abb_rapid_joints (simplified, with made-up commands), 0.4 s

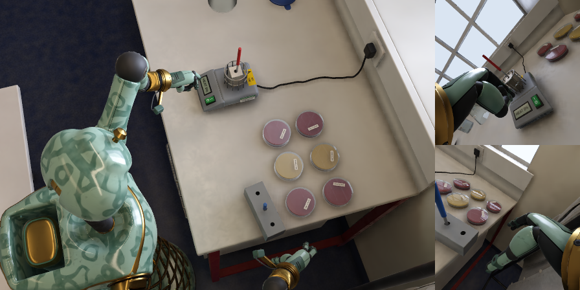R joints 115 49 49 101 83 26 -122, 476 -142 135, -3 34 -94, 99 13 1, 81, tips 13 -10 103, 18 89 104, 3 89 106. L joints 144 31 -51 123 -56 61 18, 356 407 135, 37 6 -93, -91 -14 -38, 0, tips 18 -37 67, 15 -40 105, 5 -37 63. Torso joints 782. Camera 239 -284 1421, 10 35 -93, 96 -27 0
T_ROB_R: MoveAbsJ [115.0,48.8,49.3,101.3,83.2,26.3,-122.2], v10, fine, tool0;
T_ROB_R: g_MoveTo 80.6;
T_ROB_R: Set_thumb [12.9,-10.3,103.3];
T_ROB_R: Set_index [17.6,88.7,104.4];
T_ROB_R: Set_middle [3.4,89.5,105.5];
T_ROB_L: MoveAbsJ [144.2,31.5,-50.7,123.5,-55.5,60.8,17.8], v10, fine, tool0;
T_ROB_L: g_MoveTo 0.0;
T_ROB_L: Set_thumb [18.0,-37.4,67.2];
T_ROB_L: Set_index [14.6,-40.3,104.7];
T_ROB_L: Set_middle [5.1,-36.6,62.8];
Set_torso [781.8];

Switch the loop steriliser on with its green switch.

T_ROB_R: MoveAbsJ [114.4,48.0,49.5,100.0,84.2,26.1,-123.0], v20, fine, tool0;
T_ROB_R: Set_thumb [13.1,-10.4,103.6];
T_ROB_R: Set_index [17.6,88.7,104.7];
T_ROB_R: Set_middle [3.5,89.2,105.4];
T_ROB_L: MoveAbsJ [149.7,27.4,-56.1,124.9,-61.1,59.3,23.3], v80, fine, tool0;
T_ROB_L: Set_thumb [17.9,-37.4,67.1];
T_ROB_L: Set_index [14.0,-40.3,104.7];
T_ROB_L: Set_middle [5.2,-36.8,63.1];
